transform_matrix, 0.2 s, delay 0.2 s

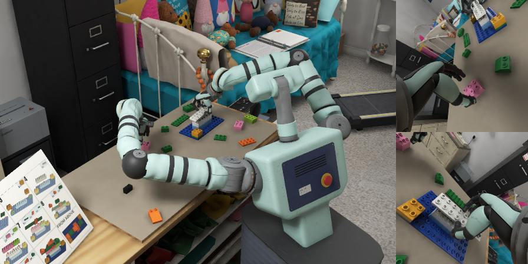R 601 45 78, 0 0 -100, 93 37 0, 16, tips 15 20 91, 15 59 91, 5 38 53. L 589 322 60, 0 0 -100, -73 68 0, 50, tips 13 -8 105, 20 -71 106, 6 -71 105. Base. Camera -896 1015 1092, 72 -46 -53, -54 -84 -1
right matrix: -0.373 0.928 0.004 0.601 0.928 0.373 0.001 0.045 -0.001 0.004 -1.000 0.078; gripper: 0.016; thumb: 0.015 0.020 0.091; index: 0.015 0.059 0.091; middle: 0.005 0.038 0.053
left matrix: -0.678 -0.735 0.001 0.589 -0.735 0.678 -0.001 0.322 0.000 -0.001 -1.000 0.060; gripper: 0.050; thumb: 0.013 -0.008 0.105; index: 0.020 -0.071 0.106; middle: 0.006 -0.071 0.105
base: 0.000 0.000 0.000

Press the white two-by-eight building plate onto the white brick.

right matrix: -0.362 0.926 -0.109 0.600 0.929 0.368 0.045 0.044 0.082 -0.085 -0.993 0.073; gripper: 0.001; thumb: 0.015 0.035 0.085; index: 0.017 0.044 0.084
left matrix: -0.678 -0.735 0.001 0.589 -0.735 0.678 -0.001 0.322 0.000 -0.001 -1.000 0.059; thumb: 0.013 -0.007 0.104; index: 0.021 -0.070 0.106
